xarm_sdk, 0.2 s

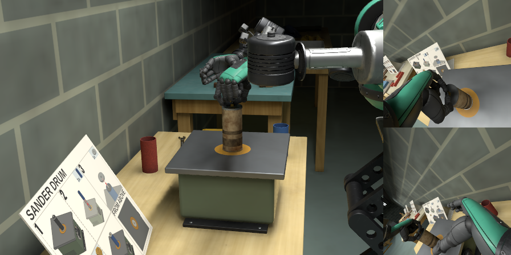R 522 -227 337, -26 95 -18, 96 27 -1, 96, tips 15 -12 123, 21 106 124, 4 106 125, -13 107 122, -28 104 102. L 453 9 287, -1 -1 -100, -79 -61 1, 2, tips 18 -35 106, 18 -58 108, 6 -45 62, -10 -43 56, -22 -42 51. Base. Camera 237 1272 633, 24 -92 -30, -97 -24 -4
right.set_servo_cartesian([522.5, -227.3, 337.3, -178.3, -79.5, 103.8])
right.set_gripper_position(850)
right.move_thumb(15.1, -12.1, 123.1)
right.move_index(21.1, 105.7, 124.2)
right.move_middle(4.0, 106.4, 125.3)
right.move_ring(-12.5, 106.8, 121.6)
right.move_little(-28.1, 104.4, 102.2)
left.set_servo_cartesian([452.6, 9.4, 287.2, 179.6, 0.0, -52.3])
left.set_gripper_position(15)
left.move_thumb(18.0, -35.2, 106.3)
left.move_index(18.2, -58.4, 108.0)
left.move_middle(6.5, -45.3, 62.4)
left.move_ring(-10.1, -42.9, 55.9)
left.move_little(-21.9, -41.6, 51.3)
base.move(0.0, 0.0, 0.0)

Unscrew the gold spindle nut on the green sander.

right.set_servo_cartesian([522.4, -227.4, 336.8, -178.3, -79.5, 103.8])
right.move_thumb(14.9, -12.0, 123.1)
right.move_index(21.1, 105.6, 124.3)
right.move_middle(3.9, 106.3, 125.3)
right.move_ring(-12.6, 106.7, 121.6)
right.move_little(-28.2, 104.3, 102.2)
left.set_servo_cartesian([449.9, 8.4, 284.9, 180.0, 0.3, -23.8])
left.set_gripper_position(5)
left.move_thumb(20.8, -57.7, 90.3)
left.move_index(23.8, -36.0, 91.5)
left.move_middle(6.5, -44.6, 62.9)
left.move_ring(-10.2, -43.2, 55.7)
left.move_little(-21.3, -40.8, 52.0)
base.move(-0.1, -0.1, 0.0)
